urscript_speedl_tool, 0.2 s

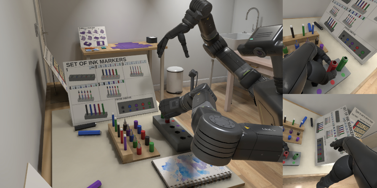R 136 221 1072, 0 100 0, -99 0 12, 96, tips 15 -12 123, 21 106 124, 4 106 125, -13 107 122, -28 104 102. L 104 432 952, 0 67 74, 100 -3 3, 7, tips 15 -32 124, 16 -61 125, 7 -46 62, -11 -43 56, -22 -42 51. Base. Camera 536, -1 35 94, 100 2 0

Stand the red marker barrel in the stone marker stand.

speedl(in_tool([0.000, 0.000, 0.000, 0.00, 0.00, 0.00]), a=5) # right
rq_move(0) # right
set_thumb([0.000, 0.000, 0.000]) # right
set_index([0.000, 0.000, 0.000]) # right
set_middle([0.000, 0.000, 0.000]) # right
set_ring([0.000, 0.000, 0.000]) # right
set_little([0.000, 0.000, 0.000]) # right
speedl(in_tool([-0.023, -0.002, 0.015, 0.00, 0.00, 0.00]), a=5) # left
rq_move(255) # left
set_thumb([0.000, 0.000, 0.000]) # left
set_index([0.000, 0.000, 0.000]) # left
set_middle([0.000, 0.000, 0.000]) # left
set_ring([0.000, 0.000, 0.000]) # left
set_little([0.000, 0.000, 0.000]) # left
set_base([0.000, 0.000, 0.00])
